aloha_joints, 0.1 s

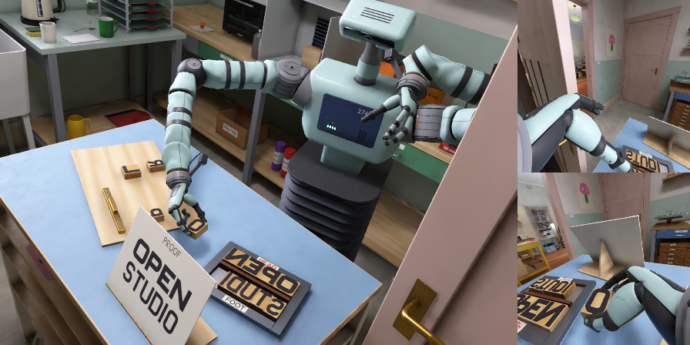R joints 80 70 -95 88 4 10 148, 609 -201 75, 5 80 -59, 100 -6 0, 29, tips 13 10 104, 13 68 105, 6 37 53. L joints 119 76 -64 130 -142 107 -78, 459 120 412, 52 -51 -69, -76 -64 -10, 81, tips 13 10 103, 18 -89 104, 3 -89 105. Torso joints 237. Base. Camera 1283 205 771, -78 -31 -55, -45 88 15
[2.086, 1.321, -1.121, 2.262, -2.487, 1.869, -1.355, 1.00, 0.013, 0.010, 0.103, 0.018, -0.089, 0.104, 0.003, -0.089, 0.105, 1.398, 1.223, -1.652, 1.543, 0.063, 0.167, 2.581, 0.36, 0.013, 0.010, 0.104, 0.013, 0.068, 0.105, 0.006, 0.037, 0.053, 0.237, 0.000, 0.000, 0.000]

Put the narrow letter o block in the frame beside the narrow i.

[2.085, 1.321, -1.120, 2.263, -2.485, 1.867, -1.354, 1.00, 0.013, 0.010, 0.103, 0.018, -0.089, 0.104, 0.003, -0.089, 0.105, 1.462, 1.077, -1.697, 1.426, 0.094, 0.143, 2.619, 0.18, 0.014, 0.025, 0.102, 0.014, 0.054, 0.103, 0.005, 0.037, 0.053, 0.237, 0.000, 0.000, 0.000]
